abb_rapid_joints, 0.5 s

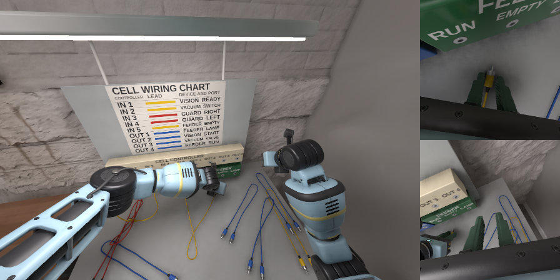R joints 37 13 -12 120 10 -105 18, 513 -238 249, 66 -1 -75, -1 -100 0, 21. L joints 80 4 -107 65 60 -50 56, 543 -31 20, 39 -16 -91, -36 -93 1, 21. Torso joints 519. Base. Head 0 34. Camera 97 0 642, 83 0 -57, 0 -100 0
T_ROB_R: MoveAbsJ [36.8,13.0,-11.9,119.7,9.8,-105.2,17.7], vmax, fine, tool0;
T_ROB_R: g_MoveTo 21.2;
T_ROB_L: MoveAbsJ [80.1,3.9,-107.1,65.3,59.6,-50.4,56.1], vmax, fine, tool0;
T_ROB_L: g_MoveTo 20.5;
Set_torso [518.9];
Set_base [0.0,0.0,0.0];
Set_head [0.0,34.4];

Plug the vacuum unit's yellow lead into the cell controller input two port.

T_ROB_L: MoveAbsJ [79.7,3.8,-107.1,64.9,59.4,-50.1,56.0], vmax, fine, tool0;
T_ROB_L: g_MoveTo 0.0;
